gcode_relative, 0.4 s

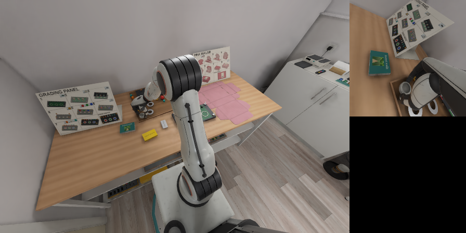R 650 132 30, -1 0 -100, 73 68 0, 24, tips 22 35 177, 21 99 178, 9 61 105, -14 57 94, -30 56 84. Base. Camera 12 127 731, 58 -25 -78, -40 -92 0

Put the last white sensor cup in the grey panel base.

G91 G1 X0.0 Y0.0 Z0.0 A0.0 B0.0 C0.0 S7.4
M100 (thumb) 0.8 4.4 -2.5
M100 (index) 1.4 -4.0 -2.4
M100 (middle) 0.1 -0.5 -5.6
M100 (ring) 0.1 -0.2 -4.3
M100 (little) 0.6 0.6 -4.2
